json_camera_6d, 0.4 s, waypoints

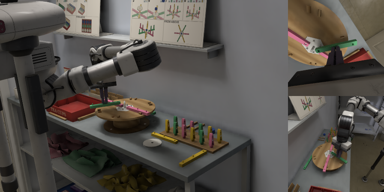R -173 18 1648, 4 88 47, -97 14 -18, 3. Base. Camera 642, -7 -95 -31
{"arm": {"position": [-0.173, 0.018, 1.648], "rotation": [0.228, 0.452, -0.862, -0.973, 0.142, -0.183], "gripper": 0.003}, "base": [0.000, 0.000, 0.000]}

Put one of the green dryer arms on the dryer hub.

{"arm": {"position": [-0.171, 0.030, 1.652], "rotation": [0.231, 0.440, -0.868, -0.972, 0.135, -0.190], "gripper": 0.000}, "base": [0.000, 0.000, 0.000]}
